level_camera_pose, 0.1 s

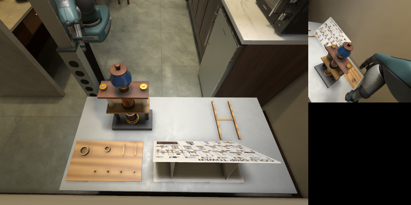R -254 330 472, 2 100 1, 24 0 -97, 54, tips 15 -1 124, 15 94 126, 6 44 74. Base. Camera 787, 0 85 53, 100 1 0
R436582368502600501524500403054t500500500i500500500m500500500 B500500500

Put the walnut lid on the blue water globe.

done
